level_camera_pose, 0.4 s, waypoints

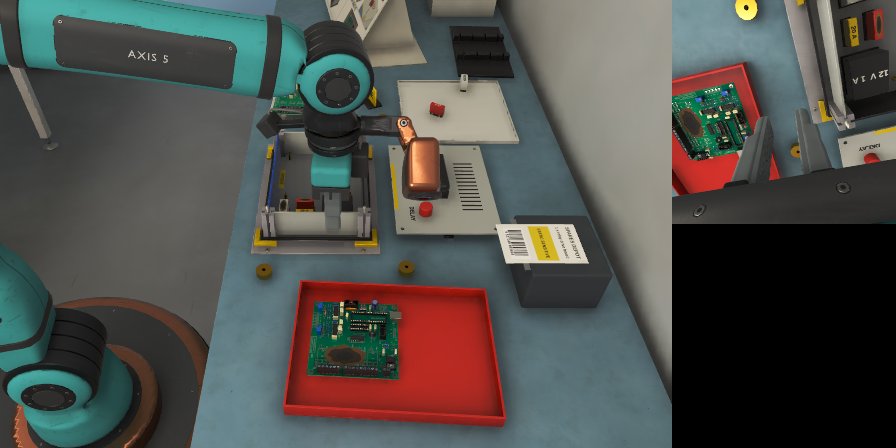R -4 556 581, 0 100 -1, 6 1 100, 22. Camera 671, 0 70 71, 100 0 0
R499639395500600499506501600022

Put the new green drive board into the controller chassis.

R493640437500600500506500600022
